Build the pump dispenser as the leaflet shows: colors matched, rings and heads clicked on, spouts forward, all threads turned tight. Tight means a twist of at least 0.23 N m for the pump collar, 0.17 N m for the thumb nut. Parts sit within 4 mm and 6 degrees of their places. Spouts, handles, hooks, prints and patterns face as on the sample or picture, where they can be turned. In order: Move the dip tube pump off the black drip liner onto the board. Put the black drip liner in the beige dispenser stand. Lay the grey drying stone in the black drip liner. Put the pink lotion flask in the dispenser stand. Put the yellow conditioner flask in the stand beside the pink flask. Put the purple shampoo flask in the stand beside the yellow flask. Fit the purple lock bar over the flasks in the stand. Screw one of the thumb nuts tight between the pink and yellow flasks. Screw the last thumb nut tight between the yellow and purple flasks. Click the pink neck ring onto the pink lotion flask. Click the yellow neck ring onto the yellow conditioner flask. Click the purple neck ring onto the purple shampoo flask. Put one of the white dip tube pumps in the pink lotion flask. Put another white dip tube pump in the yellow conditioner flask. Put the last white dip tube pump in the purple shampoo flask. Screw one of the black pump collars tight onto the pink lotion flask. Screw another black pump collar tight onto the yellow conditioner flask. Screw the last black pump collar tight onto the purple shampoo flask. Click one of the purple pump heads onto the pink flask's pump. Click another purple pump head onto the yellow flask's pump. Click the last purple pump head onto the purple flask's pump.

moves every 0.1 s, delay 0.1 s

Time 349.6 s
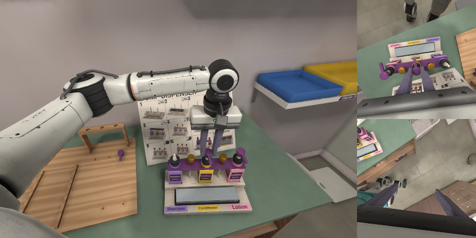C537 R617550236500600500590500456128e613504165 L525600335500600501400501497026e450542330 E526538

L500523502
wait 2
L500512502
L500502502e498497500
L500500501e499496500
Le499498500
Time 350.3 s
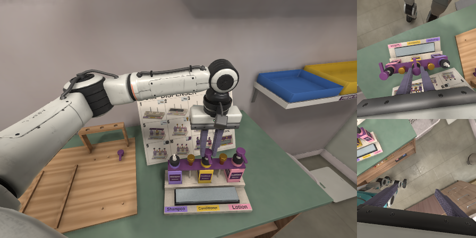C538 R617551236500600500590500456128e612504164 L524600334500600500400500497026e450542329 E526538

hold
hold
L500499501500500500516
hold
hold
hold
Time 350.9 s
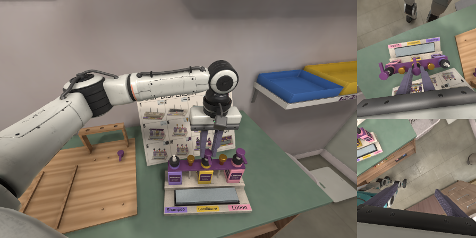C538 R617551236500600500590500456128e612504164 L524600334500600500400500497028e450542330 E526538

L500500501
hold
L500499500
L500490499
L498481500
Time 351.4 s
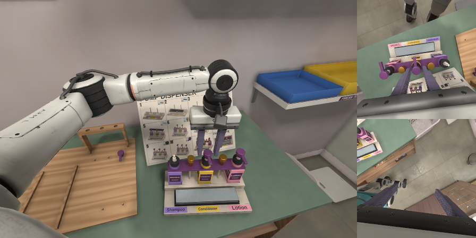C538 R617551236500600500590500456128e612504164 L524598334500600500400500497042e450541330 E526538

L489478503500499500500
L478481507
L462488512500498500500
L450496517500497500500
L443502520500497501500
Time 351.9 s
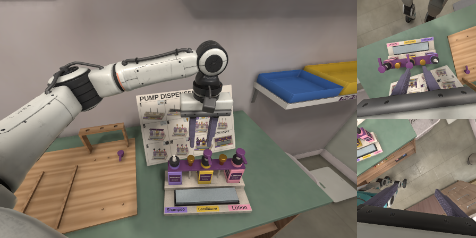C538 R617551236500600500590500456128e612504164 L512590338501600501400501494042e435538330 E526538

L442504521499497501500e449499491
L443505521499497500500
L443506521500497500500
L442508522500496501500
L442509522500496501500
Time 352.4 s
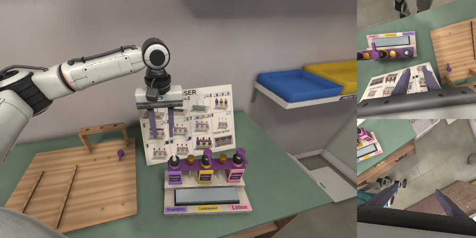C538 R617550236500600500590500456128e612504164 L481592350501600500401501488042e409539322 E526538

L443511522500496501500
L444513521500496501500
L445517521500496500500e473501480
L447522520500497500500e476500481
L452532517500497501500e481503483
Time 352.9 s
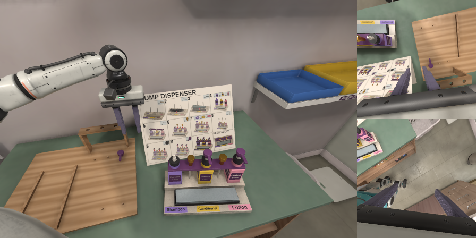C538 R617551236500600500590500456128e613505164 L447602363501600499402500481042e393541311 E526538

L460541514501497501500e487505488
L473548509501497500500e493508493
L485550505501497500500
L493543502
L498530501
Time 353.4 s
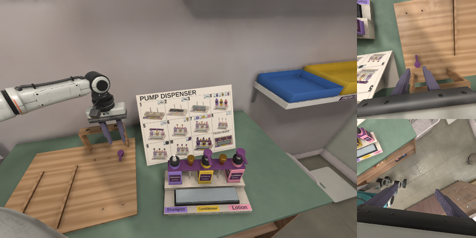C538 R617550236500600500590500456128e612504164 L434625367500600500403500476042e390545308 E526538

L500516500
L501505499500499500500
hold
L500499500500500500500
hold
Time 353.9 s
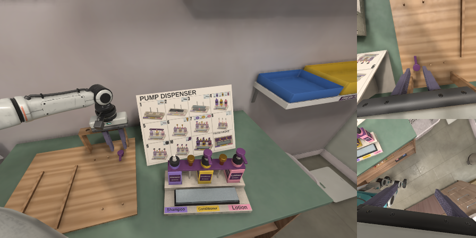C538 R617550236500600500590500456128e612504164 L434629367500600500403500475042e390546308 E526538

L500501500
L500506500
L500511500
L501516500
L501518500
L500517500
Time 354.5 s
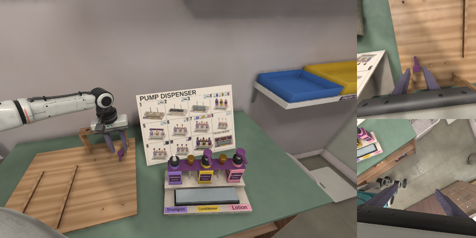C538 R617550236500600500590500456128e612504164 L434635367500600500403500475042e391548309 E526538

L500512500
L500506500
L500502500
L500500500500501500500
hold
